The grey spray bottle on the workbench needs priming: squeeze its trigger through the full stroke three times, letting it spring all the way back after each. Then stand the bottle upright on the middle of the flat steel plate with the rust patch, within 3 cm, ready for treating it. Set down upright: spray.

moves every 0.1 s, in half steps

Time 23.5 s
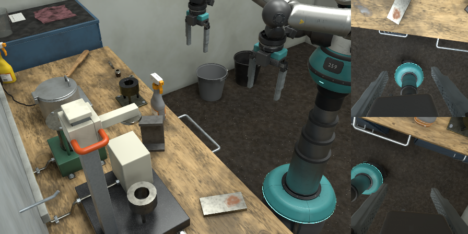C540 R517658552500600500430501572080e565608598 L558641449500600499430500572080e625595452

R500500500500500500493
R497502499499500503500
R493508494496502506500
R487516490490504513500
R479524485484504519500
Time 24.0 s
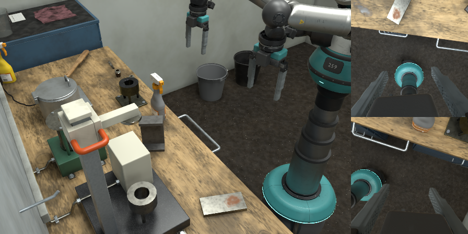C540 R515659551495600496431500573073e565611600 L558641449500600500430500572080e625595452

R474528478482506524500
R471528477482506526500
R472528479481506529500
R472528479479506528500
R472528479479506528500
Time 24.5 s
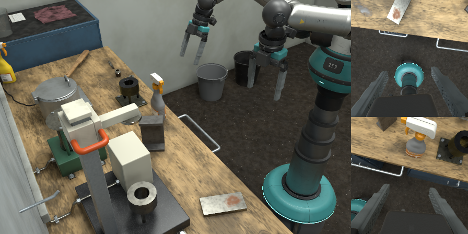C540 R507668544468592477436497577073e572613606 L558641449500600500430500572080e625595452

R470528479481506527500
R471526477481506527500
R471526477479506528500
R472526479479506530500
R473526481481506529500
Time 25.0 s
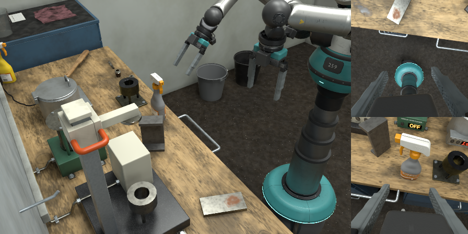C540 R499675538444575464442496581073e575612609 L558641449500600499430500572080e625595452

R474526478481506527500
R474526478481506527500
R475526480481506527500
R475526480479506528500
R475524480481506527500
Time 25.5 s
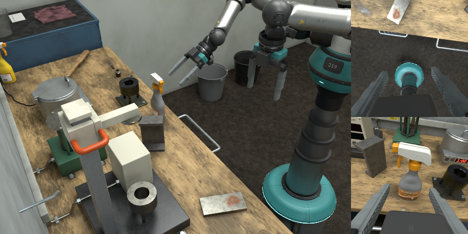C540 R493682531426551455447499585073e573623610 L558641449500600499430500572080e625595452

R476522482482506526500
R481518484485504523500
R489512489489502515500
R494506496495502509500
R497502499
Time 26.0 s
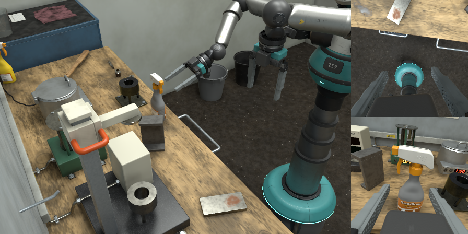C540 R489686528419534453450500587073e568632607 L558641449500600499430500572080e625595452

hold
R500500500500500500500
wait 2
R495502498
R486506493500498500500
R472508483
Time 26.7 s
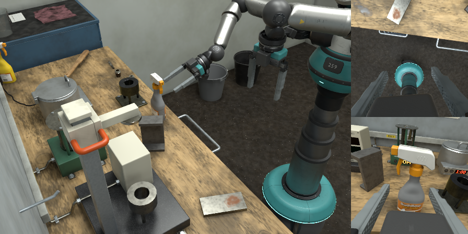C540 R487686527419534453450500586073e567632606 L558641449500600499430500572080e625595452

R460508475500498500500
R455506473
R455502473500500500492
R463498478
R473500485
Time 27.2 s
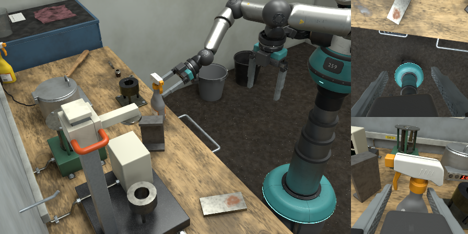C540 R476687520419534452449500586065e560636599 L558641449500600499430500572080e625595452

R484500491
hold
hold
R500500500500500500460
R498504505503500501460
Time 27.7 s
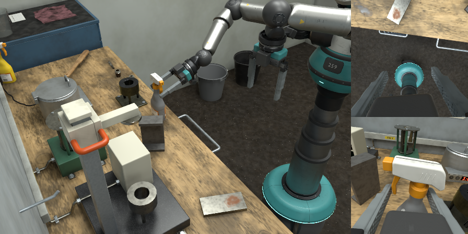C540 R474687519419534452449500586060e558637598 L558641449500600499430500572080e625595452

R495508509506500504460
R495508509506500504490
R501510502504500500490
R499510503502500499490
R499508503499500498490
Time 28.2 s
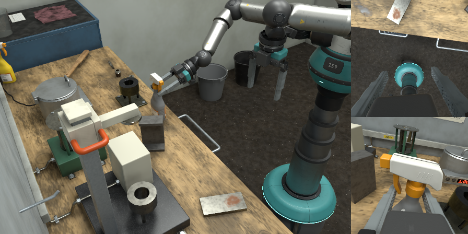C540 R473688521418533453449494586046e558637597 L558641449500600499430500572080e625595452

R502508499499500496490
R502508499500500496490
R502508499499500496490
hold
hold
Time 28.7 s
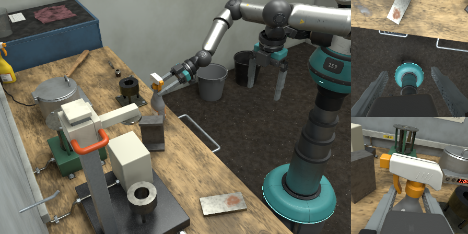C540 R473688521418533454449494586045e558637597 L558641449500600499430500572080e625595452

R504504494495500493516
R506498489491500493520
R506498493491500495500
hold
hold
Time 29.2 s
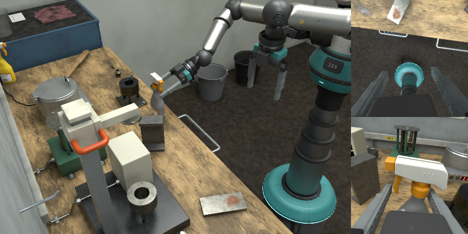C540 R474687519419534452449500586065e559637598 L558641449500600499430500572080e625595452

R498500501500500500460
R495504504504500500460
R496508506508500503460
R498508505506500504490
R499508503503500501490
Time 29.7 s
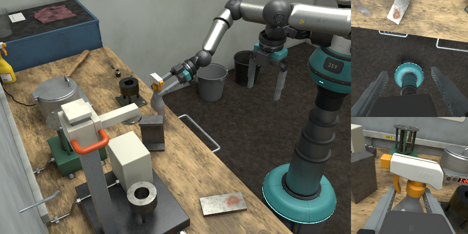C540 R474688520418533453449495586048e558637597 L558641449500600499430500572080e625595452

R499508503502500499490
R500508504501500497490
R501508502499500498490
R501508502499500498490
R501508502501500497490
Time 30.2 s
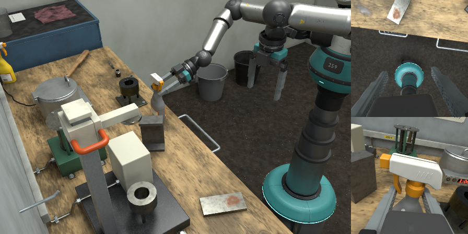C540 R473688520418533453449495586045e558637597 L558641449500600499430500572080e625595452

hold
hold
R503504497494500496516
R505498491491500493520
R505498491493500492500
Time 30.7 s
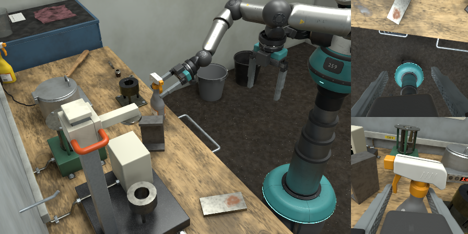C540 R474687519419534452449499586065e558637597 L558641449500600499430500572080e625595452

hold
hold
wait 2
R500500500501500502460
R498504505503500503460
R497508508506500504460
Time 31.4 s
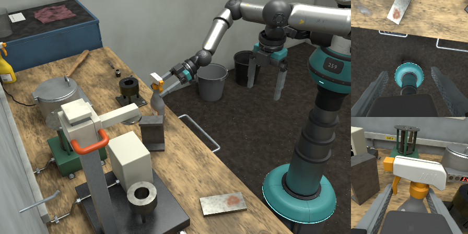C540 R474687520419534452449499586057e559637598 L558641449500600499430500572080e625595452

R498510505505500502490
R501510502504500500490
R499510503502500499490
R500508500499500498490
R502508499501500497490
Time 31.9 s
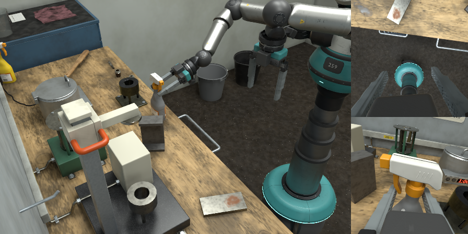C540 R473688521418533454449494586045e558637597 L558641449500600499430500572080e625595452

R502508499500500496490
R502508499499500496490
hold
hold
R504504494493498494516
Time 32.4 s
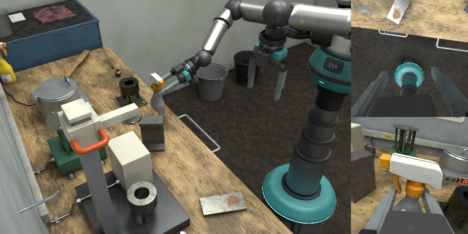C540 R473688521418533454449494586045e558637597 L558641449500600499430500572080e625595452

R506498489490498491520
R505498491
hold
hold
R500502500
R500516500
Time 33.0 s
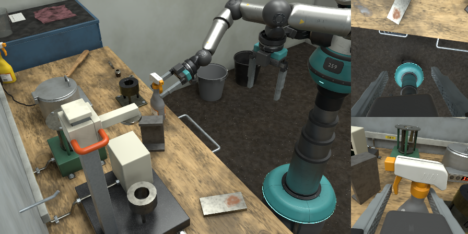C540 R474687519420535452448500586065e559637598 L558641449500600499430500572080e625595452

R500530500
R498522501
R497508503498502501473
R495500509
R490500513500500500500
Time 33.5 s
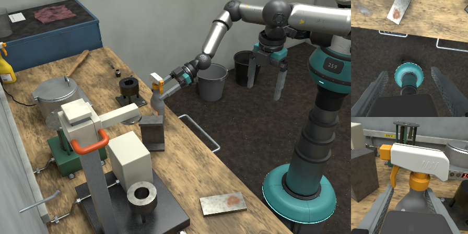C540 R474692520419534452449500586057e558638596 L558641449500600499430500572080e625595452

R491500510
R494500507
R497496503
R499490503
hold
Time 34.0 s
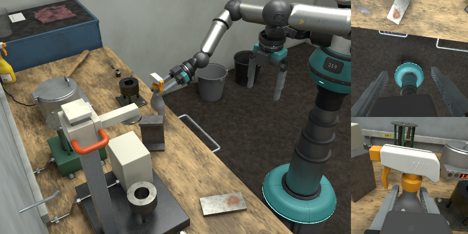C540 R472691522419534452449500586038e558637597 L558641449500600499430500572080e625595452

hold
hold
R500500500500500500482
hold
hold
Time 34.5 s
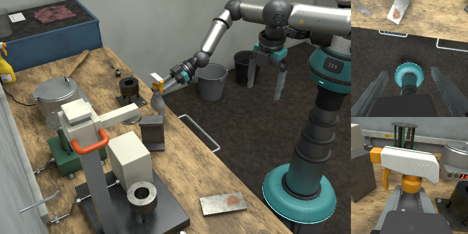C540 R472690522419534452449500586028e558637597 L558641449500600499430500572080e625595452

hold
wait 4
R500490500
R499476498
R502456493498498501500
R510446483498496501500
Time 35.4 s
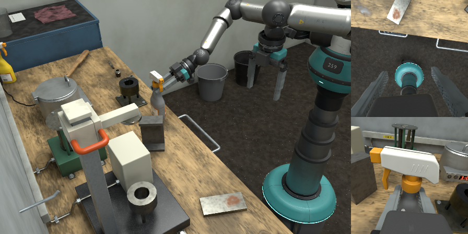C540 R472688522420535452449500586028e559636598 L558641449500600499430500572080e625595452

R526454462499490503500
R540470439499484503500
R551488422500480500500
R558494413499476498500
R562498411499476498500
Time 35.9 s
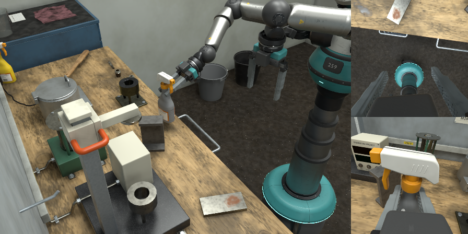C540 R484680505428535440436500577028e558636597 L558641449500600499430500572080e625595452

R560498412500476500500
R557498411498476501500e474508467
R554498410498476501500e474504461
R551494407500476500500
R549498405500474500500
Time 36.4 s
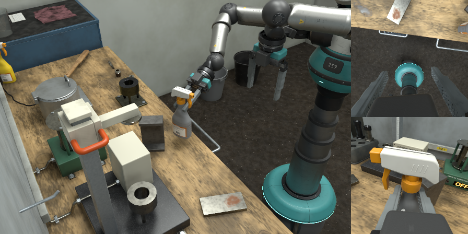C540 R499680480444535425420501560028e551638587 L558641449500600499430500572080e625595452

R544498405498474501500
R542498404500476500500
R542496404500476500500
R542496404498476501500e477498432
R540498407498476501500
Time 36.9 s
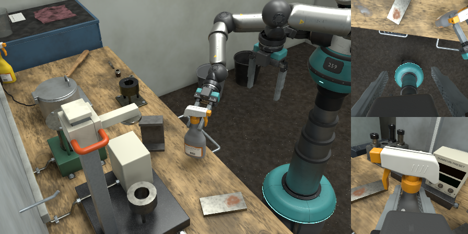C540 R510680456461535415409501542028e544640570 L558641449500600499430500572080e625595452

R540496407500476500500
R540496407500476500500
R540496405498476501500
R540496405498476501500
R540496405498476501500
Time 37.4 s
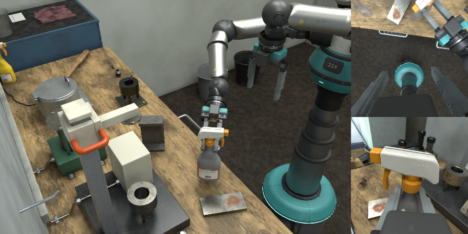C540 R522680427484534407401501517028e542639547 L558641449500600499430500572080e625595452

R537496410499476503500
R536500417501478502500
R526506436500484500500
R518516458500490500500
R508518482
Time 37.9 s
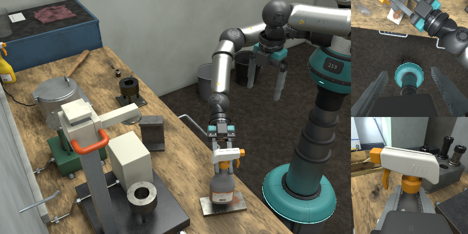C540 R531682407501534406400500499028e546638526 L558641449500600499430500572080e625595452

R502512495
R498504501
hold
R501498502
hold
R501498502
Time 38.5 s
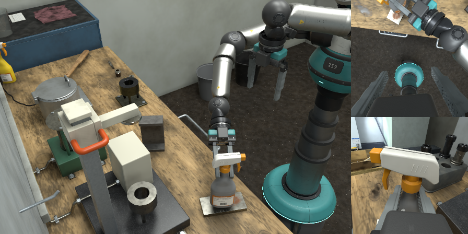C540 R531684407501535406400500499028e547639524 L558641449500600500430500572080e625595452

R501502502
R501508502
R500510500
R500508500
R500506500
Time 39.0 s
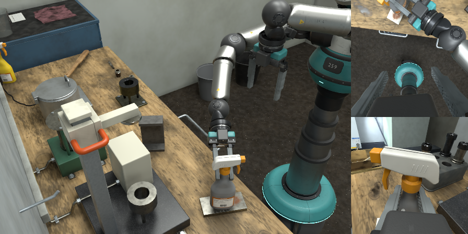C540 R531686407501534406400500499028e547641524 L558641449500600500430500572080e625595452

R501498502
hold
hold
hold
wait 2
R500498500500500500510
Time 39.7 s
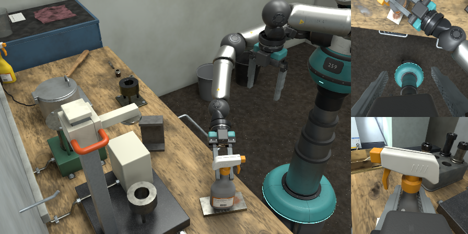C540 R531686407501534406400500499028e547641524 L558641449500600499430500572080e625595452

hold
hold
R500504500
hold
R501502508
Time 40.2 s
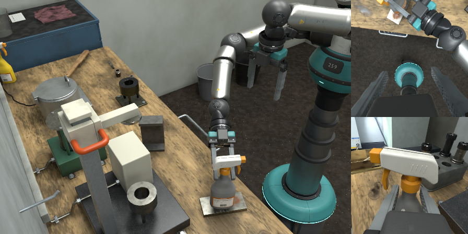C540 R531686407501534406400500499038e547641524 L558641449500600499430500572080e625595452

R499502520
R498502538
R500502554499498498540
R501496566500498500540
R501486573500500500539
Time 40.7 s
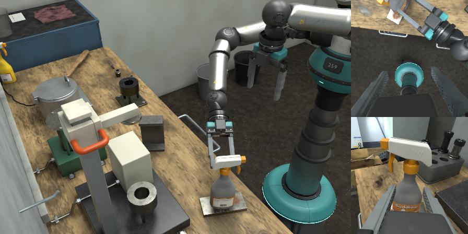C540 R531686420501534406400500499054e543641536 L558641449500600500430500572080e625595452

R502480564
R499484548
R500490528
hold
hold
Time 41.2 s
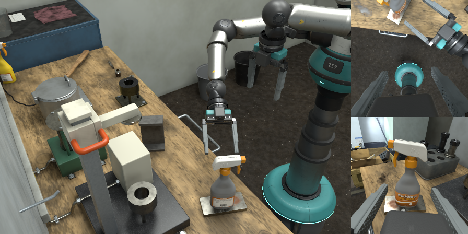C540 R531683429501534406400500499080e542638548 L558641449500600500430500572080e625595452

hold
hold
hold
R500500500
hold
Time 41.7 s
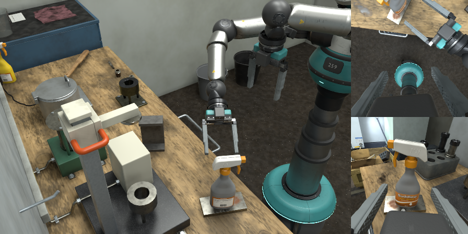C540 R531683429501534406400500499080e542638548 L558641449500600499430500572080e625595452

hold
hold
hold
hold
hold
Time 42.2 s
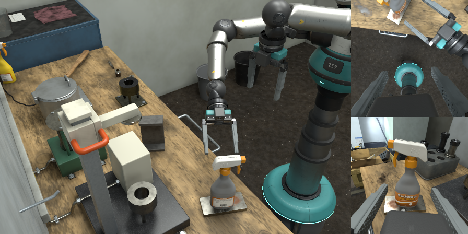C540 R531683429501534406400500499080e542638548 L558641449500600499430500572080e625595452

done
